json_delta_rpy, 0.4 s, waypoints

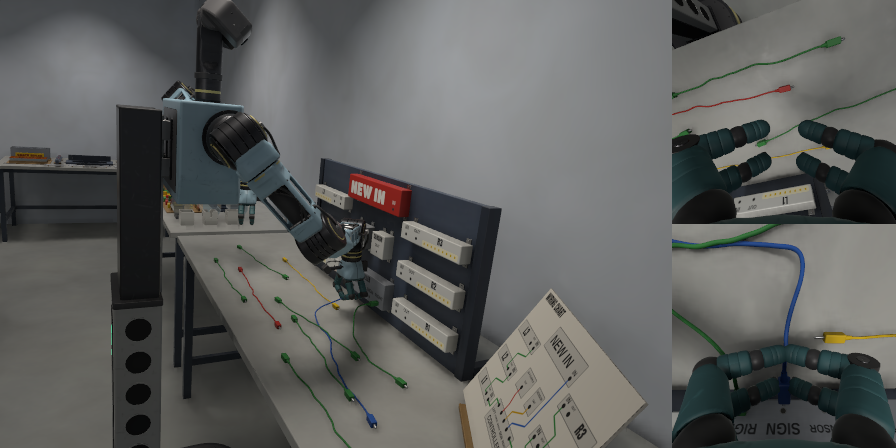R 472 -47 50, 5 0 -100, -1 100 0, 0, tips 19 -4 107, 19 6 108, -19 11 108, -19 -11 108. L 281 408 172, 3 -1 -100, 29 96 0, 23, tips 19 20 109, 19 -20 109, -19 -20 109, -19 20 109. Base. Camera -184 -1214 589, 44 87 -22, 90 -43 9

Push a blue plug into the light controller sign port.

{"right": {"position": {"x": 1.4, "y": -0.3, "z": -5.1}, "rotation": {"roll": 0.2, "pitch": -0.2, "yaw": -0.2}, "thumb": {"thumb_x": 0.0, "thumb_y": 13.0, "thumb_z": -12.0}, "index": {"index_x": 0.0, "index_y": -20.3, "index_z": -22.6}, "middle": {"middle_x": 0.0, "middle_y": -20.1, "middle_z": -20.5}, "ring": {"ring_x": 0.0, "ring_y": 20.1, "ring_z": -20.5}}, "left": {"position": {"x": -0.1, "y": 0.0, "z": 0.0}, "thumb": {"thumb_x": 0.0, "thumb_y": 0.4, "thumb_z": 0.1}, "index": {"index_x": 0.0, "index_y": -0.3, "index_z": 0.1}, "middle": {"middle_x": 0.0, "middle_y": -0.3, "middle_z": 0.1}, "ring": {"ring_x": 0.0, "ring_y": 0.3, "ring_z": 0.1}}, "base": {"forward": 0.1, "left": 0.0, "turn_left": 0.0}}
